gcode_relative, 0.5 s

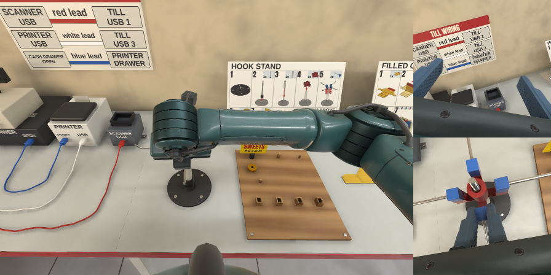R 443 53 188, 53 4 -85, 7 -100 0, 15. L 387 362 446, 98 -18 -7, -19 -88 -44, 110. Base. Head 0 42. Camera 113 0 541, 74 0 -67, 0 -100 0

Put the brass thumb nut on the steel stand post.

T1 G91 G1 X0.0 Y0.0 Z0.0 A0.0 B0.0 C0.0 S25.8
